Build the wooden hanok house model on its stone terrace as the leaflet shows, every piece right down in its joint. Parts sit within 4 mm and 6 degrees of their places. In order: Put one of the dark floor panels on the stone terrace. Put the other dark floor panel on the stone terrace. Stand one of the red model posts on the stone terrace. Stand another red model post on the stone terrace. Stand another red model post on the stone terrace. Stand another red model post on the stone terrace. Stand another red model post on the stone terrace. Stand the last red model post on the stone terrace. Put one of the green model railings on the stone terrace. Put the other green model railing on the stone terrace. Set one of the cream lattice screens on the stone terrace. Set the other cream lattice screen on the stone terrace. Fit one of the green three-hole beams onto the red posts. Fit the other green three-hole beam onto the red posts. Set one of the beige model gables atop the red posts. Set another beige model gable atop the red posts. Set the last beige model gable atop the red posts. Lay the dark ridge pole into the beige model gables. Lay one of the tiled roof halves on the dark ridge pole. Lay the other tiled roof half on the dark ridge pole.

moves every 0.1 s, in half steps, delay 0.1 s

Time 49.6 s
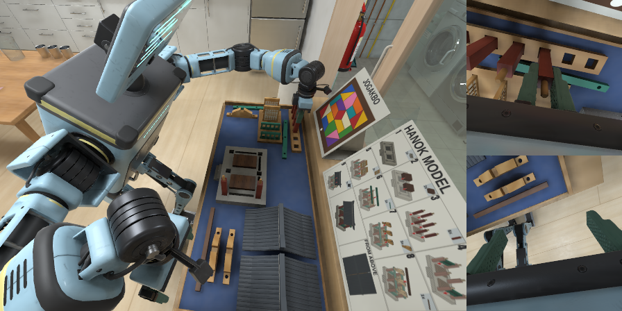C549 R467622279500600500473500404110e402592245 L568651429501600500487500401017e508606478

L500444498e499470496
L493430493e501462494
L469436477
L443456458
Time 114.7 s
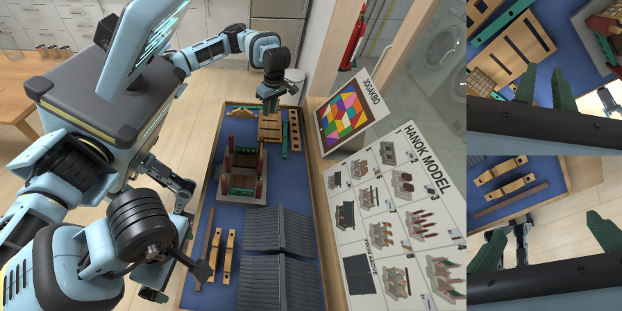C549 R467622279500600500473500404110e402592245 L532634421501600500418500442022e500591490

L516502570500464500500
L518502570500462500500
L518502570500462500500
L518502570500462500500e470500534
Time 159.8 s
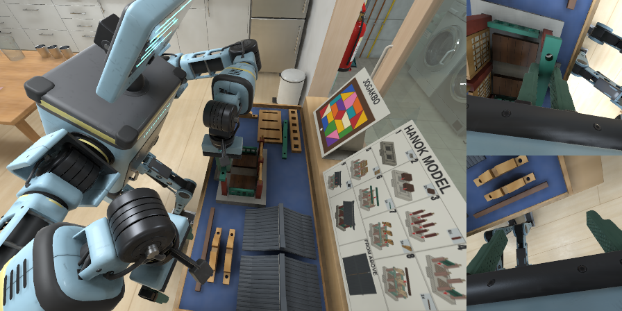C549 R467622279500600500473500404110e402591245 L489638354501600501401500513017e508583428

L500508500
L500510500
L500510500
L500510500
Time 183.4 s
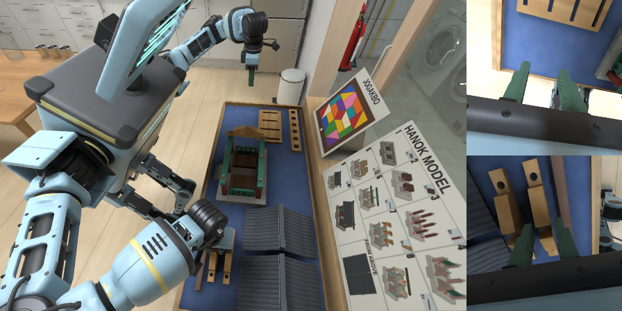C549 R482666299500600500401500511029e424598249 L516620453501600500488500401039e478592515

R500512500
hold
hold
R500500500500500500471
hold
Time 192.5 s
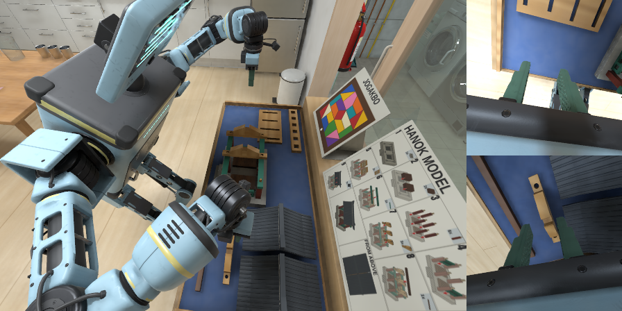C549 R493649301500600500598500481035e435601253 L516620453501600500488500401039e478592515

R496542480498488500500
R499530494
R500516500
R500504500
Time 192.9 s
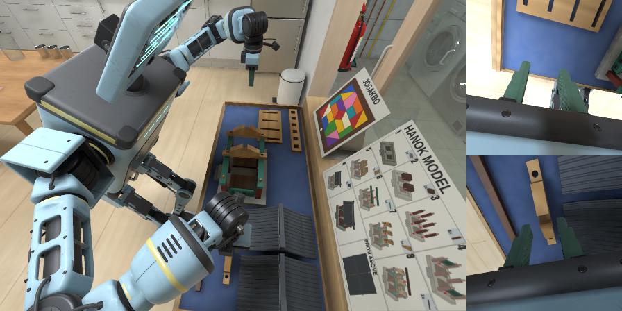C549 R493656297500600500599500489035e431605251 L516620453501600500488500401039e478592515

hold
hold
R500512500
R500526500500500502500e500504500
R500538500e500508500
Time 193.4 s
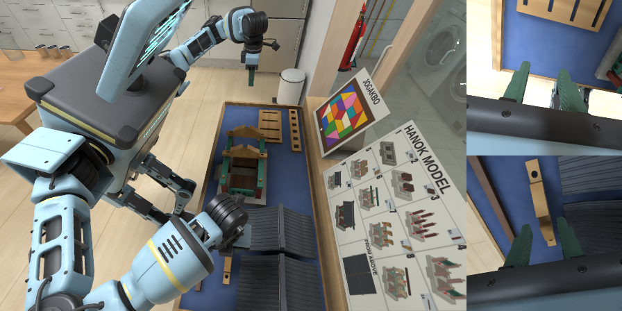C549 R493658297500600500599500489035e431606251 L516620453501600500488500401039e478592515

R500542500e500512500
R500540500
R500530500
R500516500
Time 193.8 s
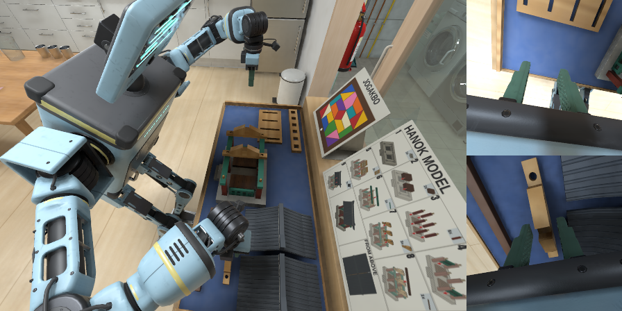C549 R493667297499600500599501489035e431608251 L516620453501600500488500401039e478592515

hold
R500500500
R500500500500500500465
hold
hold
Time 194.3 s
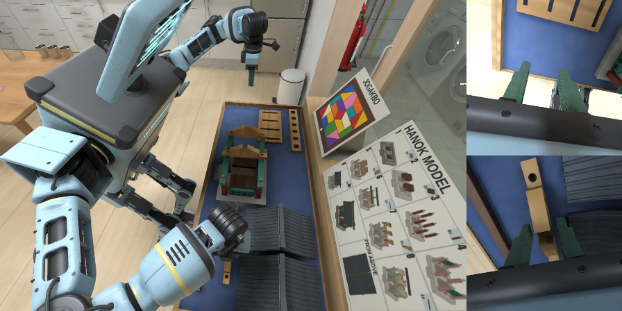C549 R493668297499600500599501489028e431609251 L516620453501600500488500401039e478592515

hold
R500498500
R500482500
R500460500
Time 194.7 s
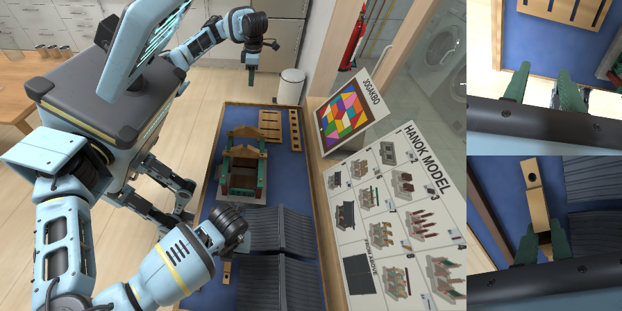C549 R493668297499600500599501489018e431609251 L516620453501600500488500401039e478592515

R500434500
R498416502500498500500
R500404510500492500500
R504404520500484500500e516458509
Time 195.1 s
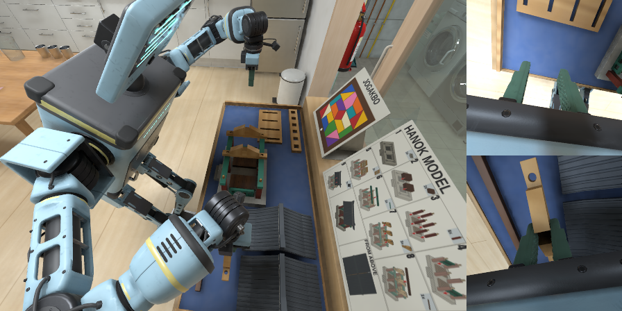C549 R493652297500600500600500490018e431604251 L516620453501600500488500401039e478592515

R508430529500476500500e523464514 Le498496500
R507458535500468502500e530478519
R508478539500464502500e530486517
R510486541502462500500
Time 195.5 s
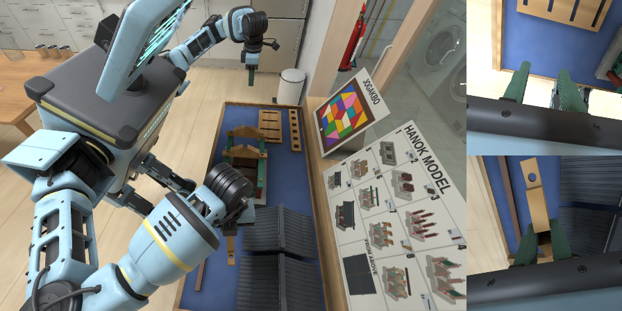C549 R494639304499600500599501510018e436597254 L516620453501600500488500401039e478591515

R510486541502464500500
R508484541500464498500
R508486539500464498500
R508486539500462500500
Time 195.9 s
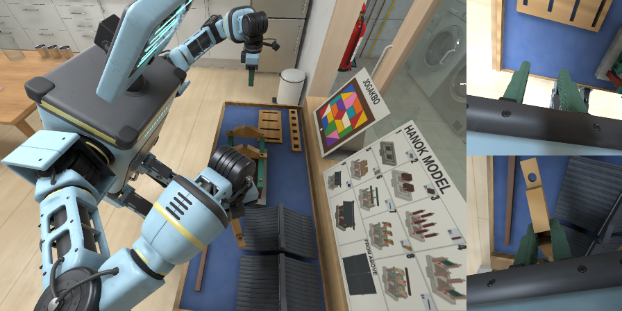C549 R496636313500600500593500537018e442596258 L516620453501600500488500401039e478591515

R510486539500464500500
R510486541500464500500
R508486541500464500500
R508486541500462500500
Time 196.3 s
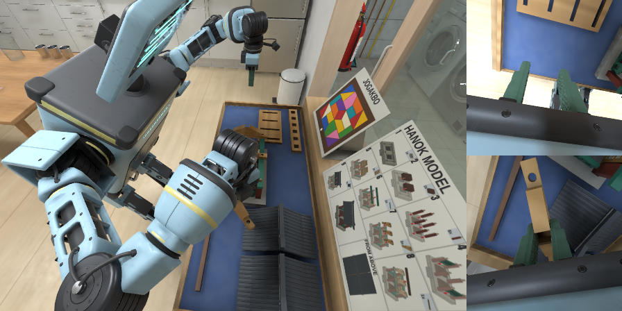C549 R498633321499600500579501561018e448594263 L516620453501600500488500401039e478591515

R508486539500464500500e523486524
R508486539500464500500
R508486539500464500500
R510486539502464500500
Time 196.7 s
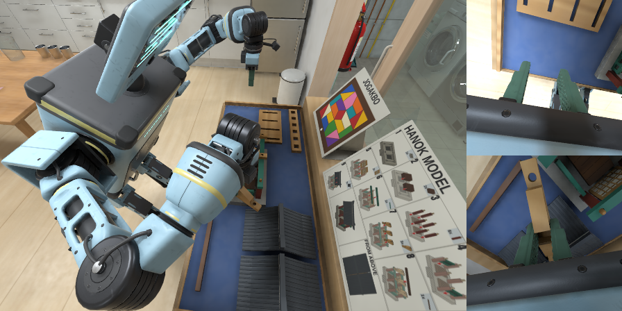C549 R499630330499600500559501580018e454592269 L516620453501600500488500401039e478591515

R510486539502462500500e519482527
R508486541500462500500e518468531
R508486541500464498500e518474531
R508490539500464498500e520488531
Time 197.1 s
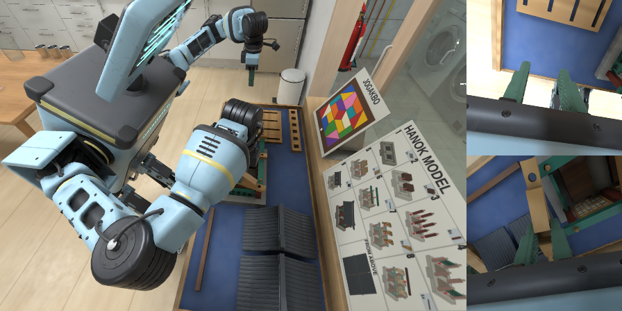C549 R501627338499600500535501594018e459588275 L516620453501600500488500401039e478591515

R507500535500468500500
R506514531500472500500
R504530520500482500500
R503534507500492500500
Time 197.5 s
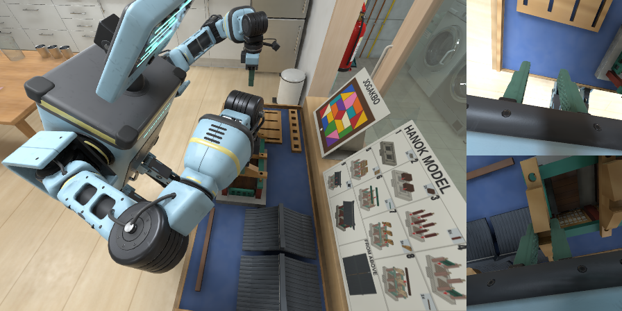C549 R503628346500600499513501599018e463588281 L516620453501600500488500401039e478591515

R500522500
R500508500
hold
hold
hold
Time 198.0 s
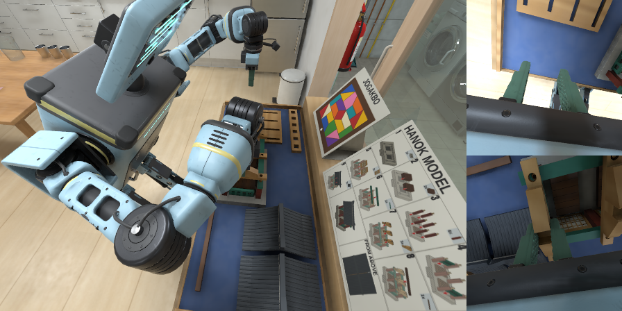C549 R503632346500600499511501599018e464591281 L516620453501600500488500401039e478591515

R500504500
R500508500
R500508502502500500500
R500508502
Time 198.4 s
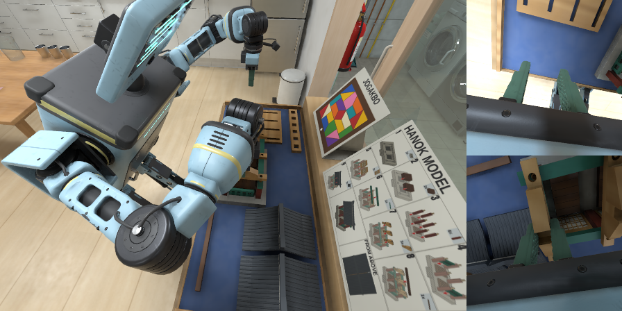C549 R503634346500600500511500599018e464591281 L516620453501600500488500401039e478591515

R500506500
R500506500
R500506500
R500506500
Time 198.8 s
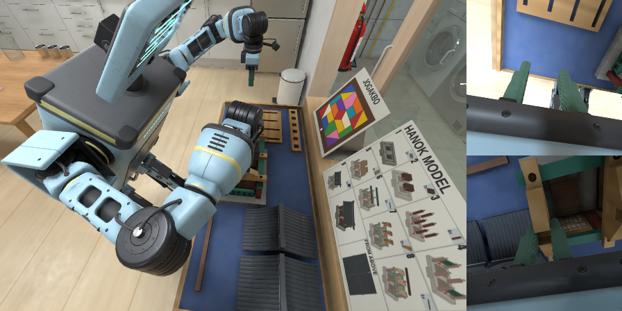C549 R503635346500600500511500599018e464592281 L516620453501600500488500401039e478591515

R500508500
R500508500
R500508500
R500508500
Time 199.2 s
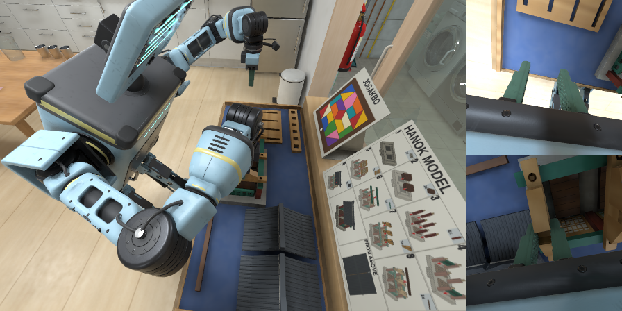C549 R503637346500600500511500599018e464593281 L516620453501600500488500401039e478591515

R500506500
hold
hold
R500504500500500500511
R500502500
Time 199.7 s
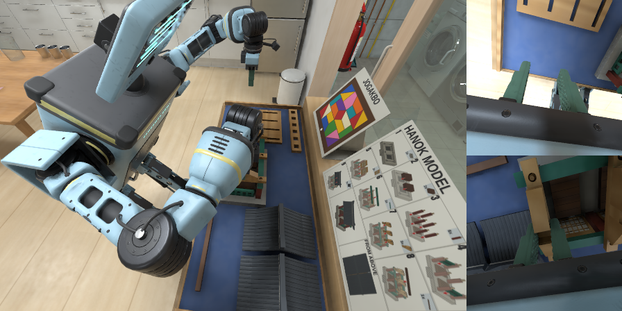C549 R503637346500600500511500599018e464594280 L516620453501600500488500401039e478591515

hold
hold
R500486500
R500466500e496474503
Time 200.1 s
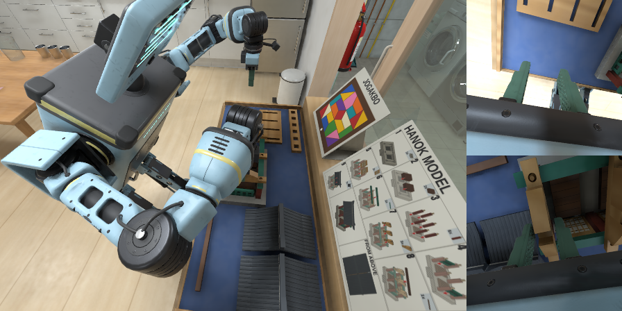C549 R503637346500600500511500599029e464594280 L516620453501600500488500401039e478591515

R497446496500504500500
R491434487500512502500
R485450476500520502500
R479488467500530500500
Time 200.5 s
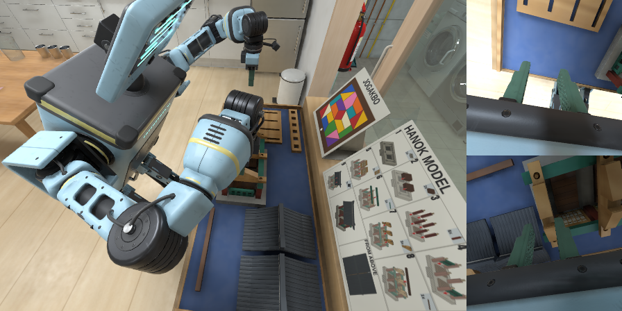C549 R502625345500600501517500599029e463588280 L516620453501600500488500401039e478591515

R476518460498536500500
R476526458498538500500
R476528460500538500500
R476528460500536500500e466506462
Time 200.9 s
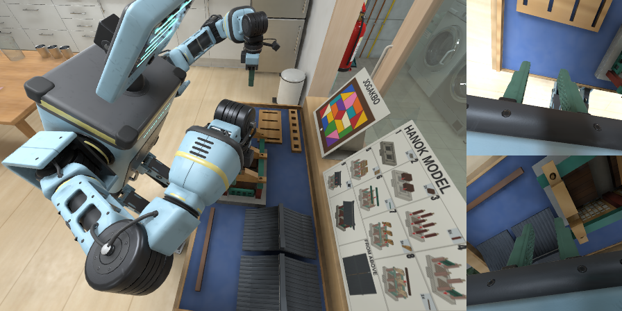C549 R497629336500600500542500591029e457588273 L516620453501600500488500401039e478591515

R476528458500536500500
R476526460500538500500
R476528460500538502500
R478526459500538500500
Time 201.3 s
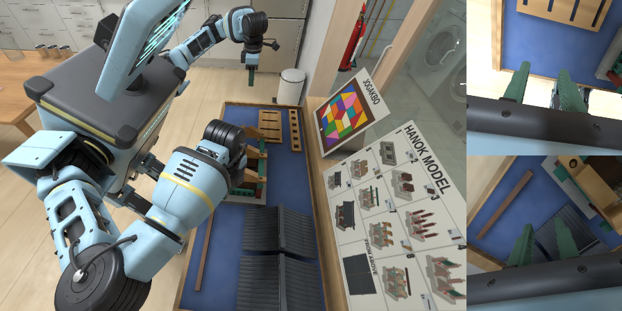C549 R491635328500600500566500575029e450591265 L516620453501600500488500401039e478591515

R476526460500536500500
R474528458498536500500
R476526458498536500500
R476526460500538500500
